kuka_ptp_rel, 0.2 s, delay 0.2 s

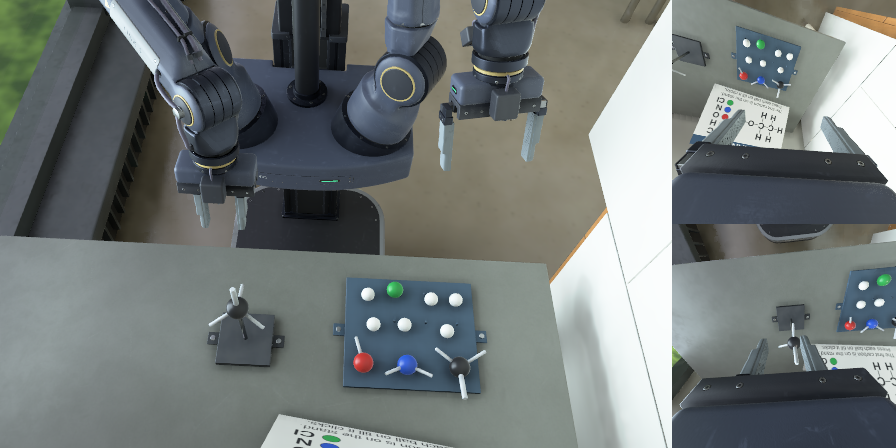R joints -9 15 23 110 -34 62 47, 405 -102 270, 21 0 -98, 0 100 -1, 46. L joints 61 -28 46 104 2 69 -7, 360 285 406, 35 9 -93, -19 98 3, 110. Torso joints 494. Base. Camera 887 68 1043, -53 1 -85, -4 100 3

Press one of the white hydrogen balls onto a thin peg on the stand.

R: PTP_REL {A1 -5.35, A2 6.59, A3 -2.02, A4 -0.58, A5 -6.17, A6 -3.62, A7 9.21}
R: GRIP(40.0)
L: PTP_REL {A1 -0.85, A2 0.14, A3 -4.55, A4 2.57, A5 0.91, A6 -7.99, A7 -1.96}
